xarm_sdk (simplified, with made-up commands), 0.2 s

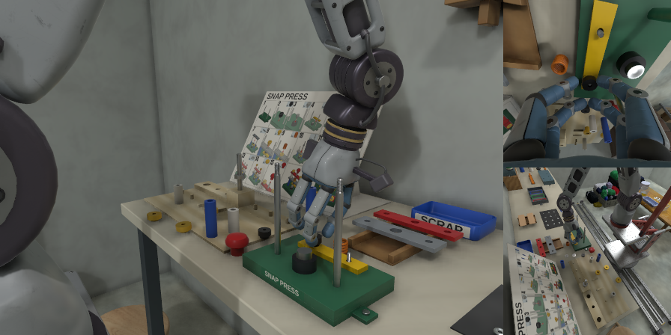R 725 69 876, -10 28 -96, -98 -18 5, 26, tips 18 -20 146, 18 22 147, -18 9 143, -18 -8 142. Camera 325 -316 1104, 57 79 -22, 81 -59 -2
arm.set_servo_cartesian([724.6, 69.0, 875.9, 177.2, 16.9, -80.5])
arm.set_gripper_position(172)
arm.move_thumb(18.4, -19.6, 146.0)
arm.move_index(18.4, 22.0, 147.3)
arm.move_middle(-18.4, 8.8, 142.5)
arm.move_ring(-18.4, -8.2, 142.3)

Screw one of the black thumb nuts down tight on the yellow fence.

arm.set_servo_cartesian([723.4, 64.1, 874.9, 178.4, 18.1, -50.3])
arm.set_gripper_position(210)
arm.move_thumb(18.4, -22.0, 146.2)
arm.move_index(18.4, 24.2, 146.2)
arm.move_middle(-18.4, 20.2, 145.6)
arm.move_ring(-18.4, -20.1, 145.4)
